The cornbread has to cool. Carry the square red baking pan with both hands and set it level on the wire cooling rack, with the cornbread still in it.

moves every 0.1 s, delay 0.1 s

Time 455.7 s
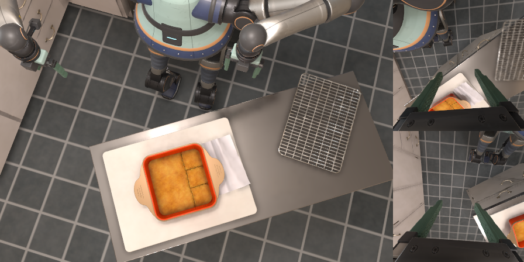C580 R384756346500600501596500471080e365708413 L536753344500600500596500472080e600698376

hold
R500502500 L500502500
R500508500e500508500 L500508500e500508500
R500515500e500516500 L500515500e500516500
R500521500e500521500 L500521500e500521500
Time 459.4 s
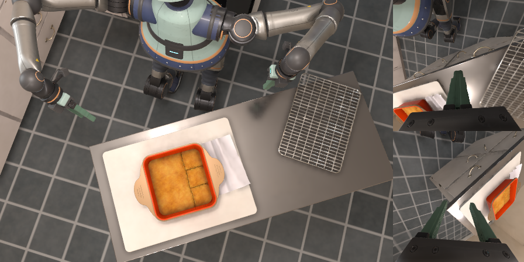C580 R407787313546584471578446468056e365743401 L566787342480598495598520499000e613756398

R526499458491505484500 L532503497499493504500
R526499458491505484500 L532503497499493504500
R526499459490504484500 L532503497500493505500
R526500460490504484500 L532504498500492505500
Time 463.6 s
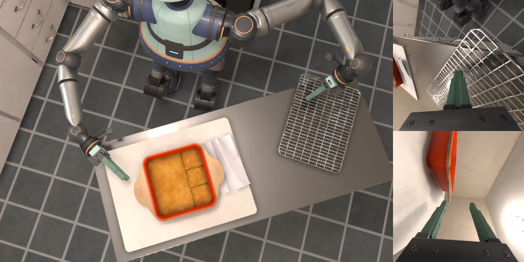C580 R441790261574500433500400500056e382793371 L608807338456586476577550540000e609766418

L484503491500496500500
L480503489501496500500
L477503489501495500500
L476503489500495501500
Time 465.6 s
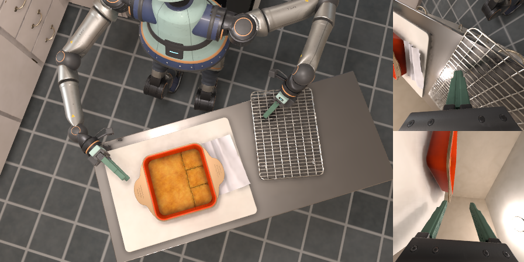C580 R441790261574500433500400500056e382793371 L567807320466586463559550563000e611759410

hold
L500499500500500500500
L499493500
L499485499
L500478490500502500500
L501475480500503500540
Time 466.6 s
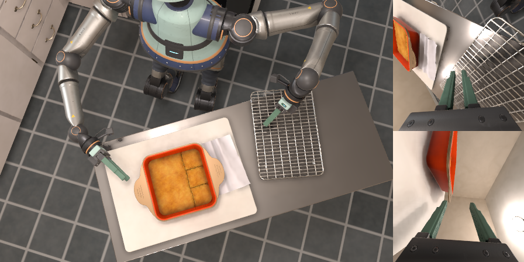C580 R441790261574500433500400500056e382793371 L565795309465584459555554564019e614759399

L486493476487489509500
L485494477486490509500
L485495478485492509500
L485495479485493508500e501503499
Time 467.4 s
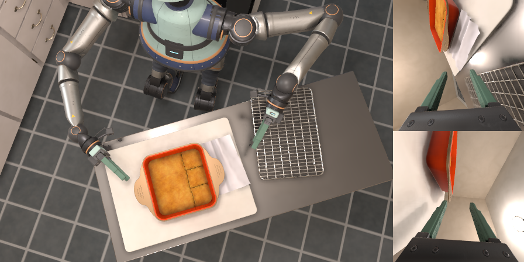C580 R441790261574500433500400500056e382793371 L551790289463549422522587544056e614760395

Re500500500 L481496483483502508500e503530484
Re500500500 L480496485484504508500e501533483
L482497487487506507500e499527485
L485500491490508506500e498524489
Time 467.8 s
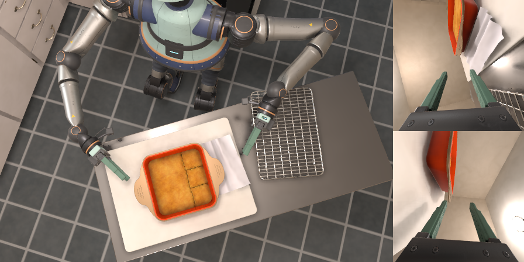C580 R441790261574500433500400500056e382793371 L543788281456524414510597521056e615771388

L486501493491510505500e498526492
L485501494492513505500
L485501496493515505500
L487502498495515505500
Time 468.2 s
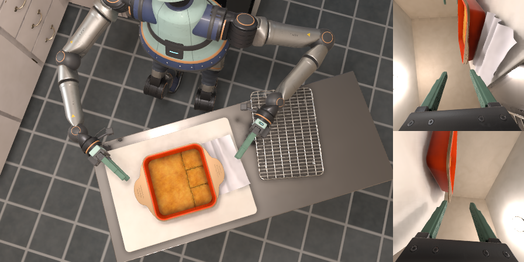C580 R441790261574500433500400500056e382793371 L536789278441508419505600507056e614781383

L490502500496513503500
L492501500498510502500e500492489
L494501500499507501500e500489490
hold
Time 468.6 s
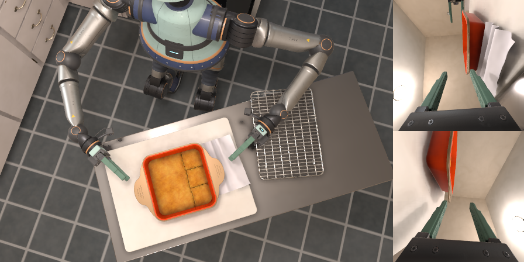C580 R441790261574500433500400500056e382793371 L531789278426500432500600501056e614781378

L500500500500501500500
hold
hold
R504507496 L497506497
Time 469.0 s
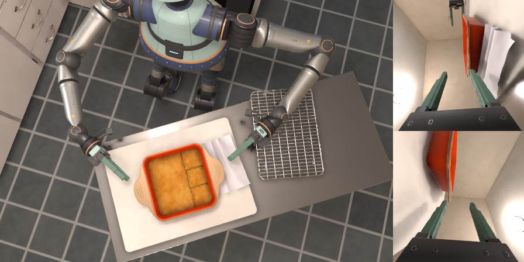C580 R441790261574500433500400500056e382793371 L530790278424500435500600500056e614779377

R509513492 L493512492
R516512485 L486512486e495490475
R521506480 L481508482
R523503479 L481505481
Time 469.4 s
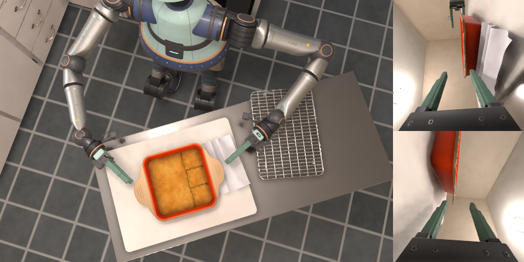C580 R444794258574500433500400500056e387796368 L527793275424500435500600500056e613777371

R521501481500500500486 L483502483500499500486e490480469
R516499485 L486501487e491490477
R511500489 L490500490e494494486
R507500494 L494499494e496498491
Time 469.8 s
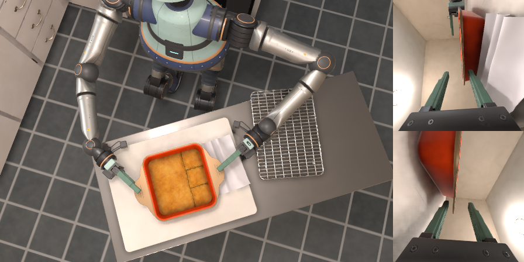C580 R453795249574500433500400500044e400796360 L519795268424500435500600500043e608768357

Le499500498
hold
R499500500500501500460 L500499501500500500460
R499499500500501500460 L500499500500500500460
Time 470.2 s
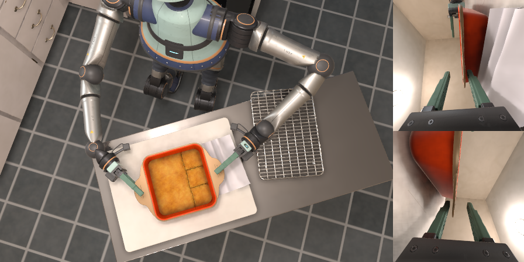C580 R455795248574500433500400500042e403797359 L517795266424500435500600500042e607768355

R500500500500500500460 L501499500500500500460
R500500500500500500467
R500498500500500500500
hold
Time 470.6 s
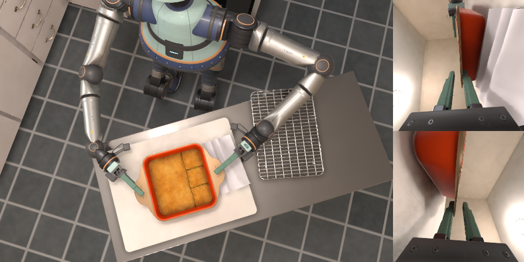C580 R455795248574500432500400500016e402797359 L517795266424500435500600501014e607768356

hold
hold
hold
hold
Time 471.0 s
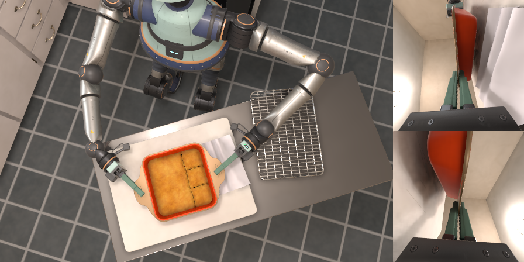C580 R455795248574500433500400500003e402796359 L517795266424501435501600500004e607768356

hold
hold
R500493501 L500491501
R501486501 L501484502
R506480504 L506478505
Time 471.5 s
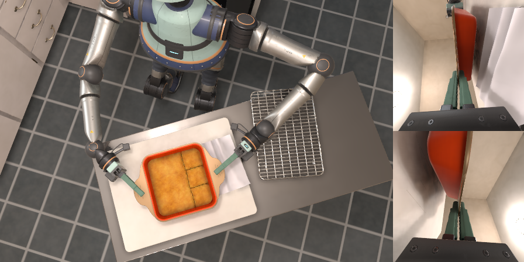C580 R455794248574500432500400499003e402796359 L517794266424502435502600501003e607768356

R513478507 L512476507499501503500
R519482510 L518479510
R523487512e495498501 L522484513e510514527
R527491513e498500501 L526488514e509509528
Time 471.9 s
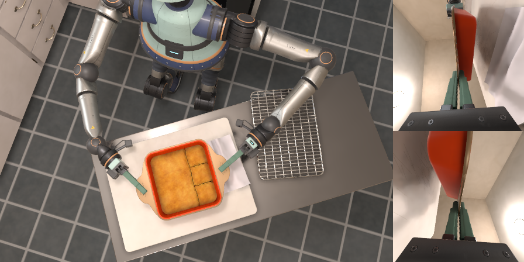C580 R459786250573500432500400500003e398793360 L522786268424502435502600500003e610771363

R535495517e496497501 L535491517e509504534
R542497521 L542494521e509498538
R545498523e498494500 L545495522e506491539
R545499523e499475493 L544496522499500502500e504486535
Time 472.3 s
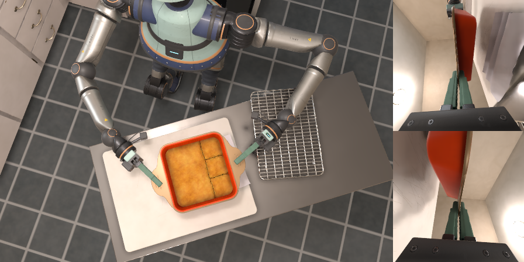C580 R474783257573500432500400500002e396791360 L537783275424501435501600501004e614773377

R545500523e502461490 L544496521e502483532
R546498524e510456488 L544496521499500503500e499479526
R546500524e518459488 L544497520e497476521
R545500524500498501500e524465489 L544497520e496476517
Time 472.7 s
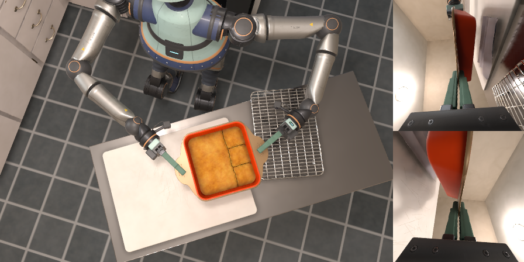C580 R493783266572500431499400500003e398776356 L556783284423502436502600501004e615765391

R546499525e527475491 L545496520e495476513
R545499524e530482492 L545495520e495476507
R546501524500498501500e532486493 L545496519e494476501
R546500525e534489494 L546496519498499503500e495481497
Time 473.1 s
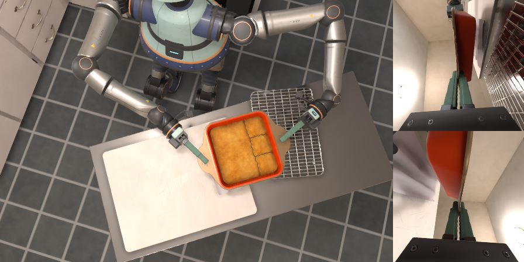C580 R512783276572500430499400500003e410762352 L575783294422502437502600501004e613754397

R545501525e534491496 L545497519
R545502524e536494497 L545498519498499503500
R542505522e535500498 L542501518
R538508520499498502500e533505499 L538505516
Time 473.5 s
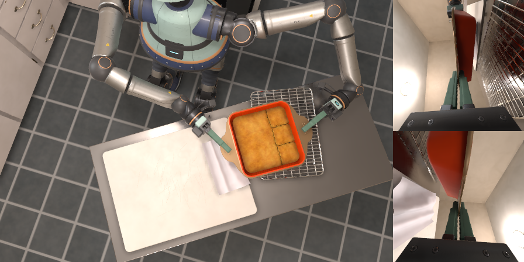C580 R532783285571500430499400500003e426758350 L595784303421502438502600502004e612749396

R532511518e527508500 L532508513
R527512515500498501500e524507501 L527508511
R520511511 L520508507
R513510508 L513507504
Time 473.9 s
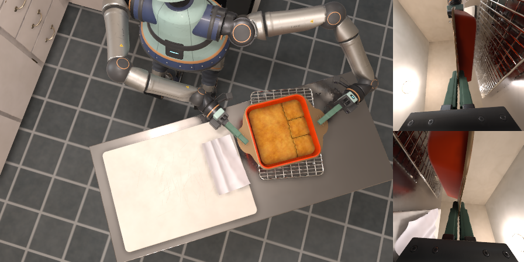C580 R546788292571500429499400500003e439761350 L609788310421502439501600502004e613753393

R506506504 L506503501
L502498499
R500500502
R500500502
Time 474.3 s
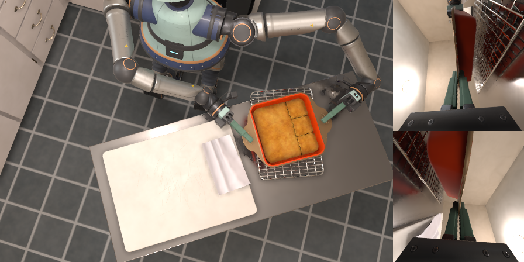C580 R550790294571500430499400500003e443763350 L613791311421502438501600502004e614755391

hold
R501504502 L501500498
R500509502 L500505498
R500510501 L500506497
R500507501 L500503497
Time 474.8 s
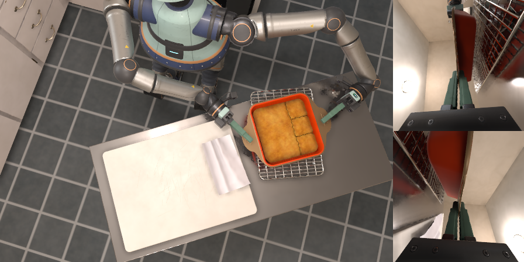C580 R550792294571500429499400500003e443764350 L613793311421502439501600502004e614756391

R501505502 L501501498
R501504502500499501540 L501501498498498502540
R500503502500499501540 L500500498498498502540
R499501501500499501540 L500499499498499502540
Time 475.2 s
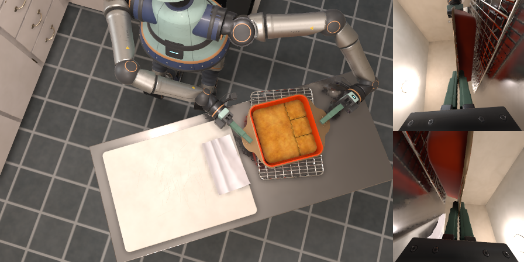C580 R550795294571500429499400500006e443766350 L613795311421502438501600502007e614757389

R499499499500499500532 L500499500499499501531
R499500499
hold
hold
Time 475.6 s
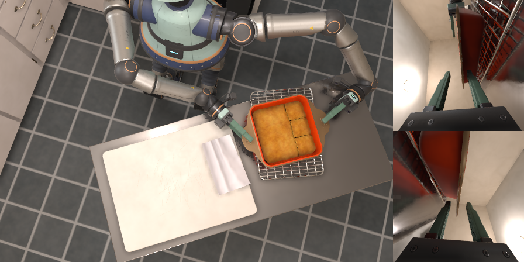C580 R550795294572500430500400500043e443766350 L613795311422501437500600500045e614757390

hold
hold
hold
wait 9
R494499506 L499500502501498500511
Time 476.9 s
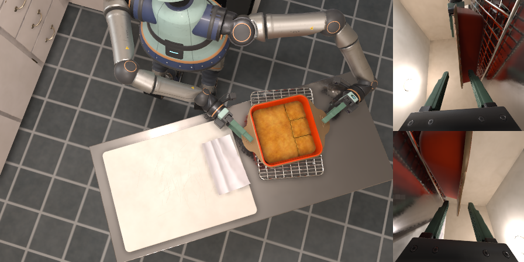C580 R550795294572500430500400500048e443766350 L613795311422500437500600500048e614757390

R486499514 L497499505502495499522
R478498521 L495499508503493497500
R473497525 L494499511504491496519
R472489527 L494500512505490496500
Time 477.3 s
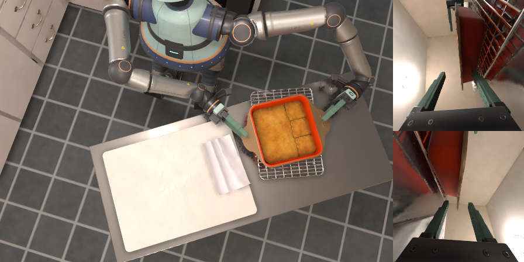C580 R544795300572500430500400500048e437764349 L612795313426503433502600503070e613753395

R474480526 L494499513505489496500
R480472520 L494500514505488496500
R486468514 L493500514505488496500e482471518
R490472510 L494500512505490496500e482472512
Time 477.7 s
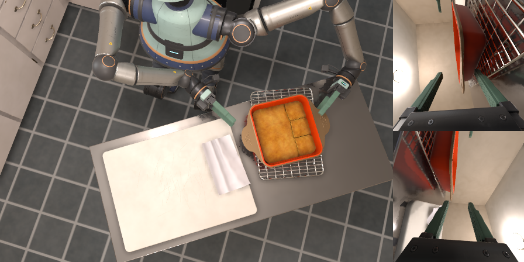C580 R533787310572500430500400499048e426755350 L609794319439513422507599511080e607742407

R493480507 L495500510505491497500e484476508
R497490503 L497500509503493498500e487481504
R499497501 L498500507502495498500e490486501
hold
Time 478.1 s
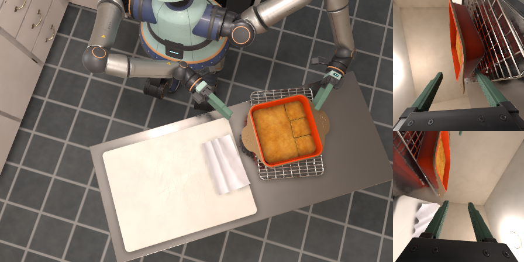C580 R530778314572500430500400500048e423748353 L607794323452520415510598518080e600731410

hold
hold
hold
L499502500
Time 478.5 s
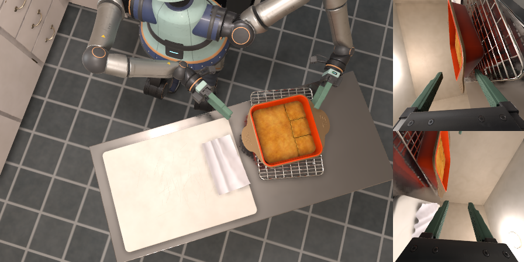C580 R530778314572500430500400500048e422748353 L607794324454522414511598519080e599730411

L500505500
L500506500
L500506500
L500506500
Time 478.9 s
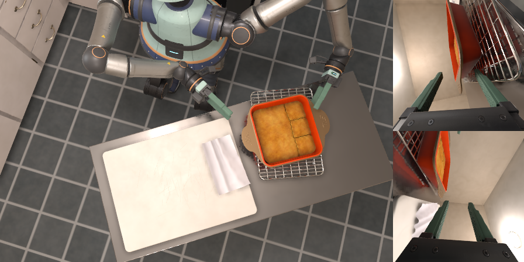C580 R530778314572500430500400500048e422748353 L607796324453522414511598519080e600731410

L500506500
L500500500
hold
hold
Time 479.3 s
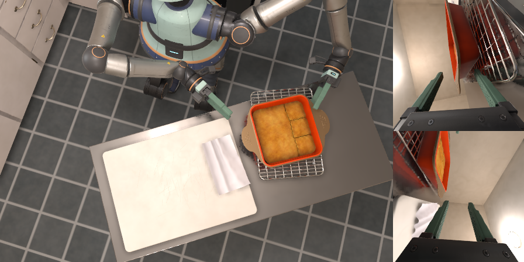C580 R530778314572500430500400500048e422748353 L607797324453521414510598518079e600731410

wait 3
L500501500
L500503500
L500506500
L500507500501500500500
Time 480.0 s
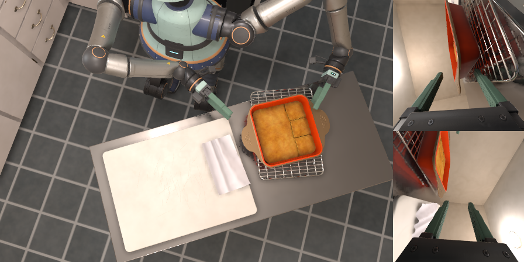C580 R530778314572500430500400500048e422748353 L607797324453521414511598518078e600731410

L501507499
L503508496
L507508493
L513508488
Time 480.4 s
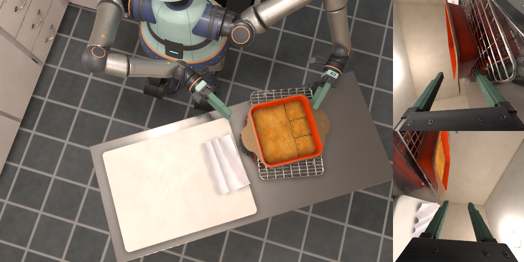C580 R530778314572500430500400500048e422748353 L607797324453521414510598518076e601732410

L515509487
L520509485
L524509485
L527509487
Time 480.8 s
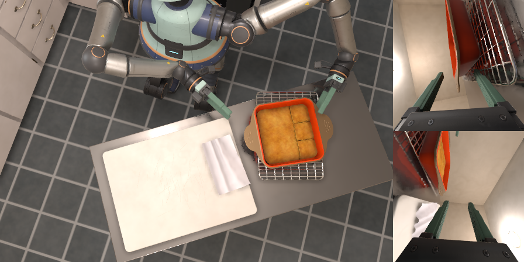C580 R530778314572500430499400500048e422748353 L612797320452520415509598518076e604735405

L527510489
L529510491
L530510494
L530510498503498498500
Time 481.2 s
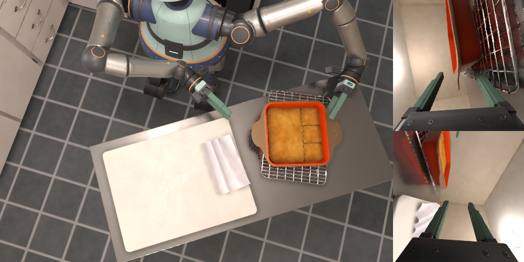C580 R530778314572500430499400500048e422748353 L622797315452519415509598517075e608740400

L530511501
L530511504
L530511507
L530511510
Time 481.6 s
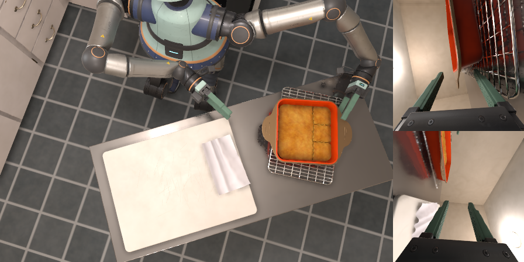C580 R530778314572500430499400500048e422748353 L632797315452519415509598517075e610745395

L528512511
L525512512
L521512512
L517512511
